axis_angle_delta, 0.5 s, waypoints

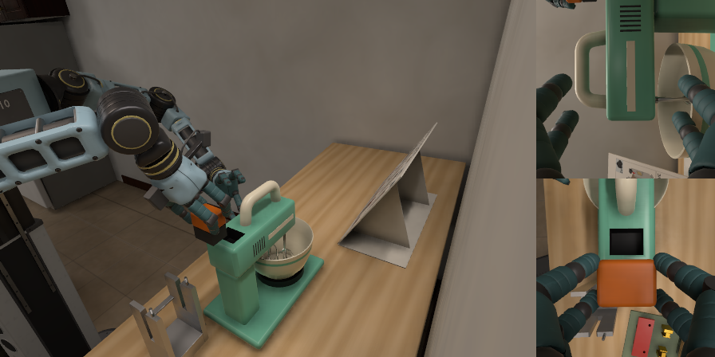R 606 -6 318, 12 40 -91, 96 -29 -1, 42, tips 19 -28 130, 19 30 131, -19 30 131, -19 -29 131. L 552 220 205, 70 -72 3, 2 -2 -100, 88, tips 19 52 131, 19 -53 131, -19 -52 131, -19 53 131. Base. Camera 881 -399 625, -32 82 -47, 94 32 -8

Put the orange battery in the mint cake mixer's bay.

right position: 1.0 3.1 -0.4; rotation: -0.50 -0.78 -0.37 0.3; gripper: 2.8; thumb: 0.0 3.9 -1.9; index: -0.1 -5.7 -4.3; middle: -0.1 -5.7 -4.3; ring: -0.1 5.5 -4.1
left position: 0.0 -0.1 0.0; rotation: 0.16 -0.83 -0.53 0.1; gripper: 8.8; thumb: 0.0 0.0 0.0; index: 0.0 0.0 0.0; middle: 0.0 0.0 0.0; ring: 0.0 0.0 0.0
base: 0.0 0.0 0.0
